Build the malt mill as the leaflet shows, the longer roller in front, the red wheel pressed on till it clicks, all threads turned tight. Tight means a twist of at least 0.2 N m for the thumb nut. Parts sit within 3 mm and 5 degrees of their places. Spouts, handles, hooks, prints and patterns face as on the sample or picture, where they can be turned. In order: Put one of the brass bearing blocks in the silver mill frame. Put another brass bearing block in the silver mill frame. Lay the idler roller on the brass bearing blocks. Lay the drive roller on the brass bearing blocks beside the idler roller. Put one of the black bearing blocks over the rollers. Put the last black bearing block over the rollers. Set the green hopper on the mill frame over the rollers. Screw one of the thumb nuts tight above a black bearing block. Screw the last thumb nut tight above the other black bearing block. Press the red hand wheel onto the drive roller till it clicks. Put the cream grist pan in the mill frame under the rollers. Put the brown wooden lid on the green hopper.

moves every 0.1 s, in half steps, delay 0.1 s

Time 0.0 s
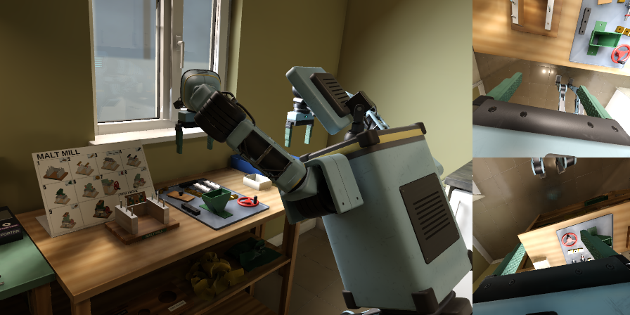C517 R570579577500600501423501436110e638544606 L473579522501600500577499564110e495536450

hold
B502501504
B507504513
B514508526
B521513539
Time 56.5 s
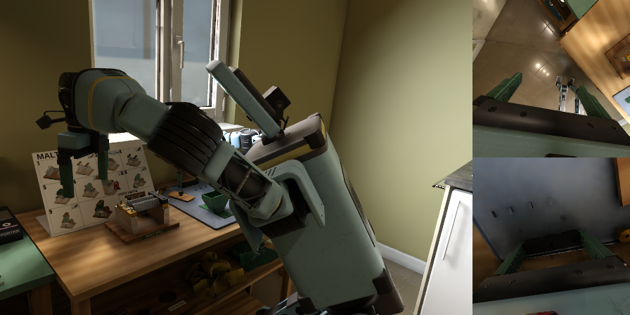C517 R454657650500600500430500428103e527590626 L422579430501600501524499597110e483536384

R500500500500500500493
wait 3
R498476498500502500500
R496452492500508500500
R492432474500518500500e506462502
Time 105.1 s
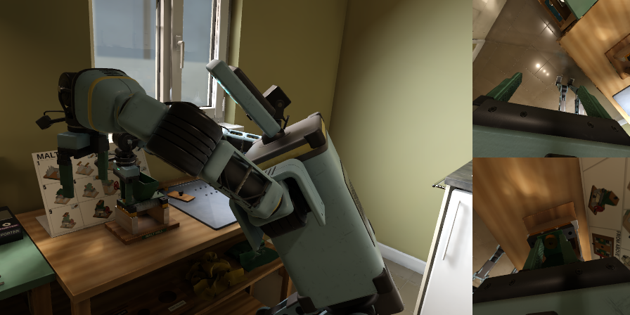C517 R415626526499600500429500570032e481574564 L422579430501600501524499597110e483535384

R500500500500394500500
R500500500500392500500
R500500500500392500500
R500500500500394500500
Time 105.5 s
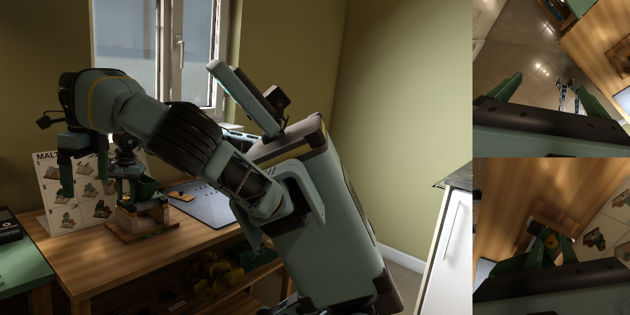C517 R415626526500600500400500496032e481575565 L422579430501600501524499597110e483535384

R500500500502394500500
R500500500502392500500
R500500498500394500500
R500500500500394500500
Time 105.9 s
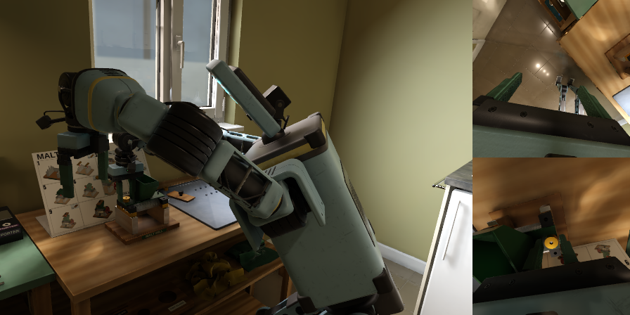C517 R415626526500600500434500425032e481576565 L422579430501600501524499597110e483535384

R500500500500402500500
R500500500500438500500
R500500500500486500492
R500500500500540500500e498494498
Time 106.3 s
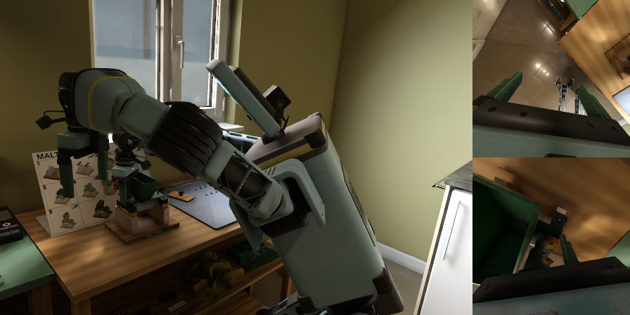C517 R415626526500600500485500401032e481577565 L422579430501600501524499597110e483535384

R500500500500582500492
R500500500500598500500
R500498500500602500500
R500498500500604500500
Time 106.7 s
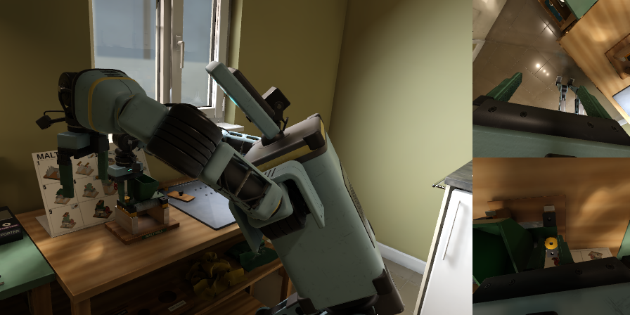C517 R415627526500600500432500427023e481576565 L422578430500600501524499597110e483536384

R500498500500602500492
R500498500500602500500
R500498500500602500500
R500498500500604500500e502488498
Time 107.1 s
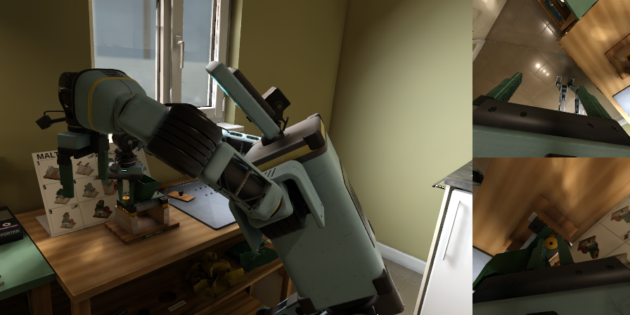C517 R415627526500600501400500496023e481576564 L422579430501600501524499597110e483536384

R500498500498604500500
R498498500498602500500
R498498500500602500500
R498498500500602500500
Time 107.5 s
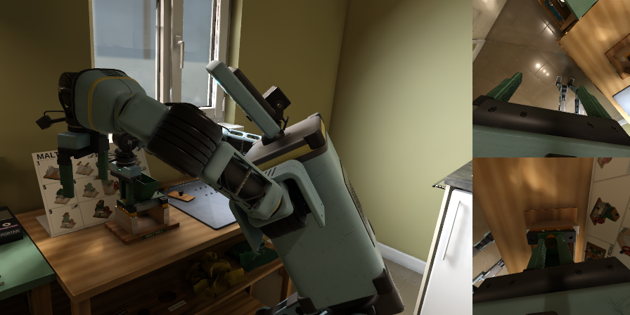C517 R415627526500600500426500567023e481574564 L422579430501600501524499597110e483536384

R498498502500602500500
R498498502500602500500
R498498502500602500500
R498498502500602500500
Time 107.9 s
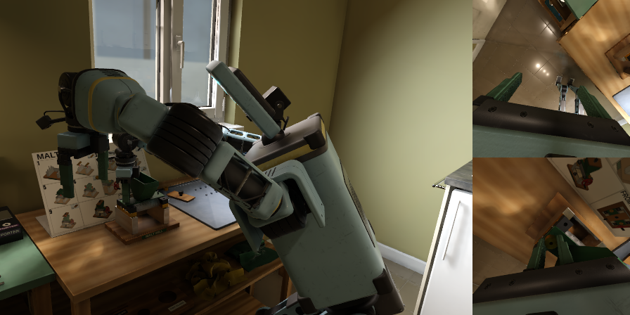C517 R415627526500600500495500600023e481573564 L422579430501600501524499597110e483536384

R498498502500602500500
R498498502500604500500
R498498502500604500500
R498498502500602500500
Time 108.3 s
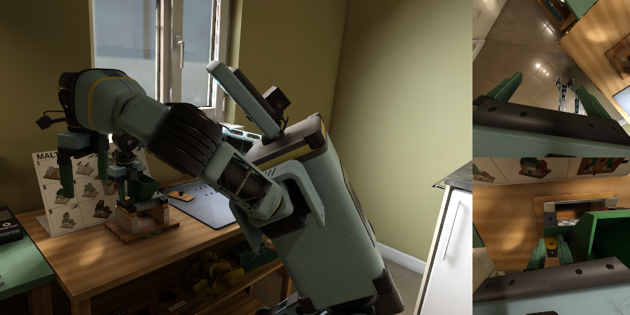C517 R415627525500600500567500574023e481573564 L422579430501600501524499597110e483536384

R498498502500602500500
R498498502500602500500e504484496
R498498502500602500500
R498498502500604500500
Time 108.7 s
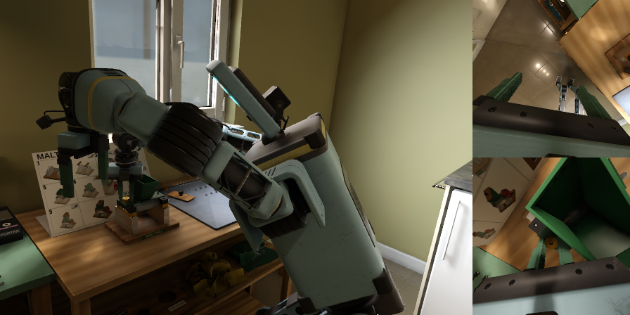C517 R415627525500600500600500507023e482571563 L422578430500600501524499597110e483536384

R498496502500598500500
R498496502500562500500
R498496502500524500500
hold
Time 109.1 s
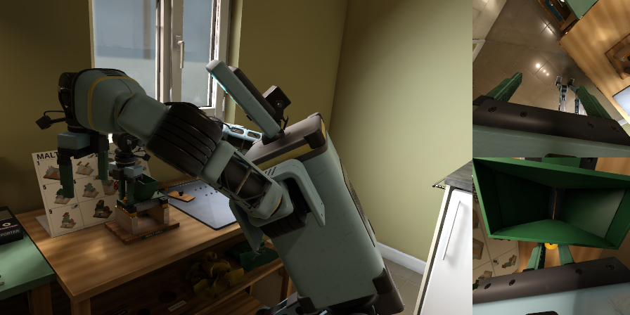C517 R415627526500600500589500455023e482569563 L422579430501600501524499597110e483536384

hold
R498498502502504502510
hold
R500500500500502500500
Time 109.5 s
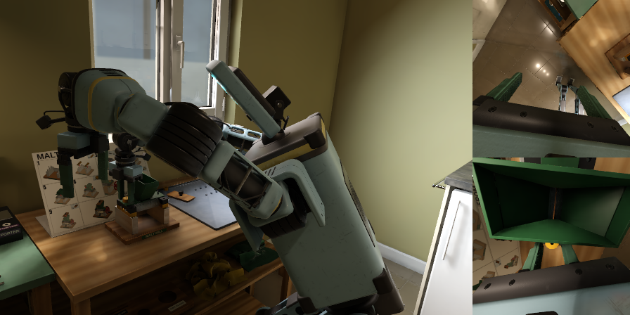C517 R414626526500600500588501453033e482569563 L422579430501600501524499597110e483536384

hold
R502500500500476500500
R502500500500432500500
R500500500500400500500
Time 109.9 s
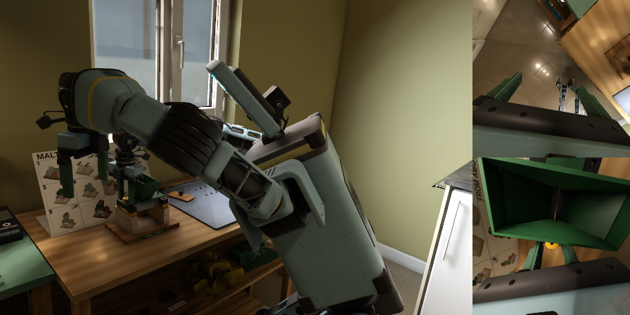C517 R415626526499600500594501466033e482569563 L422579430501600501524499597110e483536384

R500500500500392500500
R500502500502392500500
R500500500502390500500
R500500500500390500500
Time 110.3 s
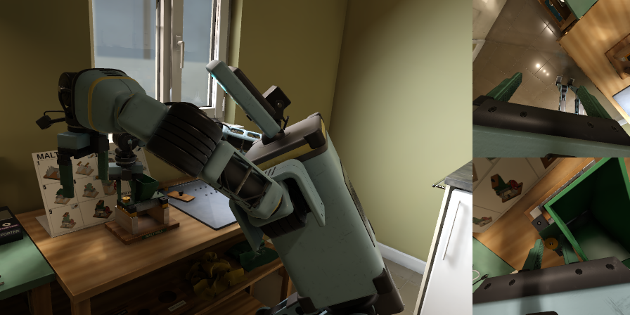C517 R415627526500600500589500545033e482571564 L422579430501600501524499597110e483536384

R500500500500390500500
R500500500500390500500
R500500500500390500500
R500500500500392500500
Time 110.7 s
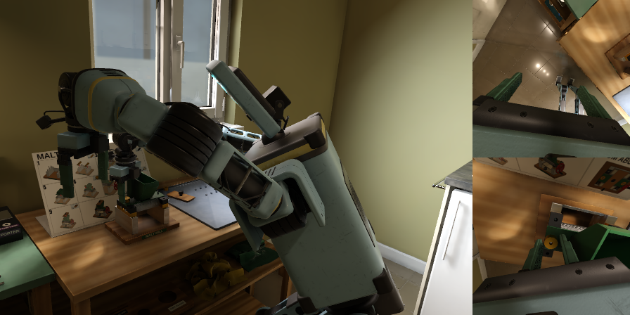C517 R415626526500600500526500597033e482573564 L422579430501600501524499597110e483536384

R500500500500392500500
R500500500500390500500
R500500500502390500500
R500500500500392500500
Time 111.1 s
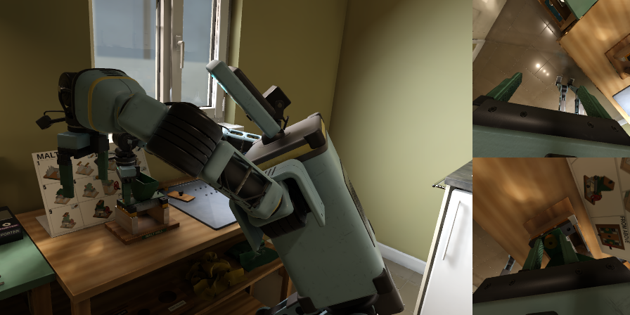C517 R415626526500600500446500584033e481574564 L422579430501600501524499597110e483536384

R500500500500390500500
R500502502500414500500
R500500500500460500500
hold
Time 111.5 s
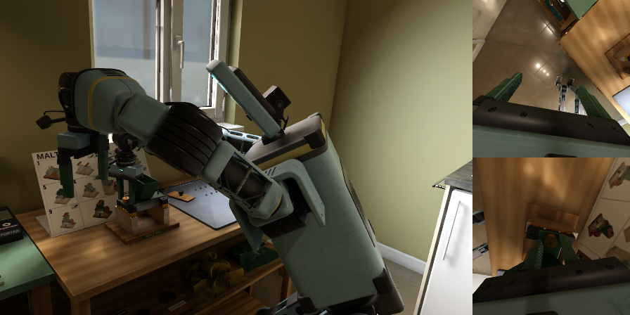C517 R415627526500600500405500531033e481575564 L422579430501600501524499597110e483536384

hold
hold
R500476498
R500448498
R500422500
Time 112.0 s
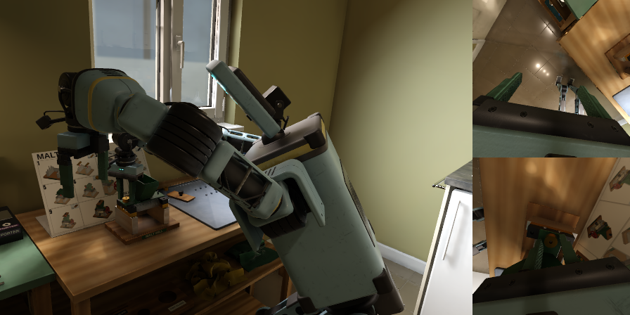C517 R415624526500600500405500530033e481574564 L422579430501600501524499597110e483536384

R500410504500498500500
R502414514500490500500
R504428532500482500500
R507448564500474500500
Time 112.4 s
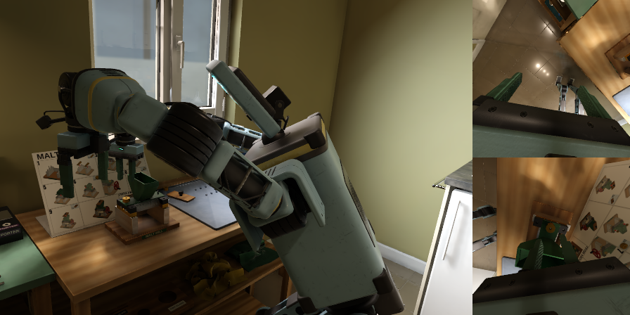C517 R415606527500600500404500526033e483565561 L422579430501600501524499597110e483536384

R513464590500470500500
R515476602500470500500
R515482604500470500507
R515490602500472498500
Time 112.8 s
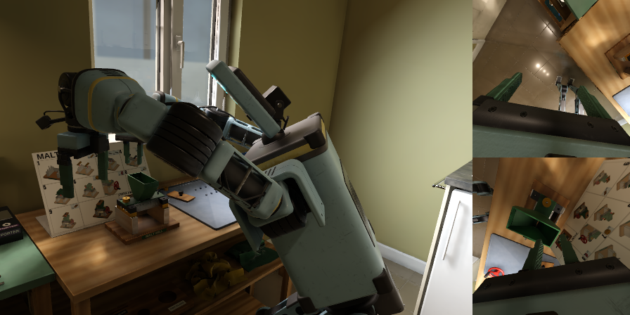C517 R417597545499600500400499505033e486561574 L422579430501600501524499597110e483536384

R515494604500474498500e527494558
R515498604500474500500
R515502604502474500500
R515506604502474500500
